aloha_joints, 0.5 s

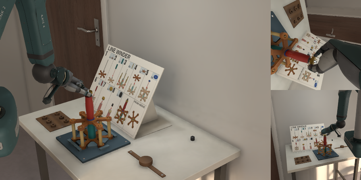R joints -46 32 143 -55 -64, 403 317 975, 78 2 -63, -3 100 0, 19, tips 15 23 125, 15 71 126, 6 43 73. Torso joints 716. Camera 184 -971 1538, 28 87 -40, 95 -31 -3
[-0.797, 0.556, 2.499, -0.959, -1.121, 0.20, 0.015, 0.023, 0.125, 0.015, 0.071, 0.126, 0.006, 0.043, 0.073, 0.716]

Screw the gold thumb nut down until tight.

[-0.794, 0.547, 2.490, -0.924, -1.094, 0.00, 0.015, 0.029, 0.125, 0.015, 0.063, 0.125, 0.006, 0.044, 0.074, 0.716]
